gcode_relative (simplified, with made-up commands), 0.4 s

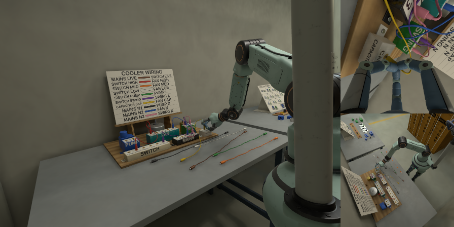R 646 -234 882, 87 9 -48, 48 4 88, 0, tips 0 -7 130, 8 2 135, -8 2 135. Base. Camera -175 567 1227, 82 -53 -22, -55 -83 -6

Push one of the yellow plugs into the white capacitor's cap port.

G91 G1 X0.2 Y-0.1 Z-10.2 A-0.4 B1.9 C-0.4 S5.8
